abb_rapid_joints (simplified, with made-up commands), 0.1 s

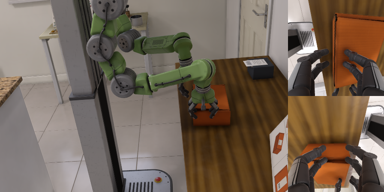R joints 3 -19 28 95 152 128 -41, 394 -138 84, 2 30 -95, -100 6 0, 49, tips 18 -33 147, 18 33 147, -18 33 146, -18 -32 146. L joints -35 -33 51 85 137 116 -9, 363 25 97, 15 -1 -99, 99 -8 15, 39, tips 18 29 146, 18 -26 146, -18 -26 146, -18 27 146. Torso joints 821. Base. Camera 277 -1321 849, -9 87 -49, 99 5 -11
T_ROB_R: MoveAbsJ [2.7,-19.4,27.5,95.4,151.8,128.2,-40.9], v10, fine, tool0;
T_ROB_R: g_MoveTo 49.4;
T_ROB_R: Set_thumb [18.5,-32.9,146.7];
T_ROB_R: Set_index [18.4,32.5,146.6];
T_ROB_R: Set_middle [-18.4,32.8,146.4];
T_ROB_R: Set_ring [-18.4,-32.5,146.5];
T_ROB_L: MoveAbsJ [-34.5,-33.4,50.9,84.5,136.8,116.2,-9.3], v10, fine, tool0;
T_ROB_L: g_MoveTo 38.6;
T_ROB_L: Set_thumb [18.1,28.5,146.0];
T_ROB_L: Set_index [18.4,-26.1,145.9];
T_ROB_L: Set_middle [-18.4,-25.8,145.9];
T_ROB_L: Set_ring [-18.4,27.1,145.6];
Set_torso [821.2];
Set_base [0.0,0.0,0.0];

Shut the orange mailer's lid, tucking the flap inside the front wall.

T_ROB_R: MoveAbsJ [1.9,-19.4,26.7,95.0,151.7,126.6,-39.6], v60, fine, tool0;
T_ROB_R: g_MoveTo 49.7;
T_ROB_R: Set_thumb [18.0,-32.1,147.0];
T_ROB_R: Set_index [18.4,32.9,146.7];
T_ROB_R: Set_middle [-18.4,41.3,148.5];
T_ROB_R: Set_ring [-18.4,-37.0,147.5];
T_ROB_L: MoveAbsJ [-34.1,-32.9,51.1,83.8,136.9,117.0,-10.1], v30, fine, tool0;
T_ROB_L: g_MoveTo 48.5;
T_ROB_L: Set_thumb [18.1,32.4,146.4];
T_ROB_L: Set_index [18.4,-32.2,146.7];
T_ROB_L: Set_middle [-18.4,-31.8,146.8];
T_ROB_L: Set_ring [-18.4,36.3,147.2];
Set_base [-0.1,0.0,0.0];
